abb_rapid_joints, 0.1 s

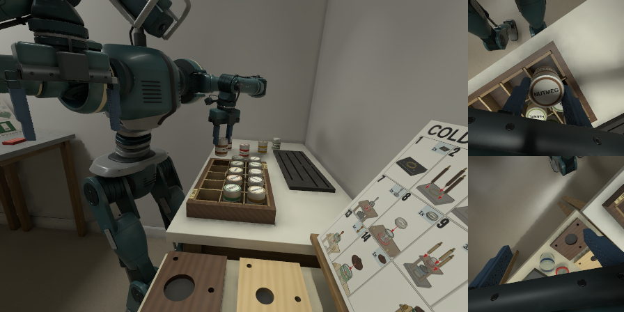R joints 119 93 -88 133 -68 114 -120, 258 -361 263, -1 0 -100, 26 97 0, 110. L joints 88 44 -88 137 97 -94 70, 268 138 137, -11 5 -99, 40 92 0, 48. Torso joints 426. Base. Camera 649 -575 347, -39 86 -32, 90 43 5
T_ROB_R: MoveAbsJ [119.5,92.8,-87.8,133.1,-67.9,113.8,-120.0], vmax, fine, tool0;
T_ROB_R: g_MoveTo 110.0;
T_ROB_L: MoveAbsJ [88.1,43.7,-87.6,136.9,96.6,-94.1,70.1], vmax, fine, tool0;
T_ROB_L: g_MoveTo 47.7;
Set_torso [426.2];
Set_base [0.0,0.0,0.0];

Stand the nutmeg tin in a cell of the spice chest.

T_ROB_L: MoveAbsJ [87.7,43.7,-87.8,136.8,96.0,-93.9,70.0], vmax, fine, tool0;
T_ROB_L: g_MoveTo 39.7;
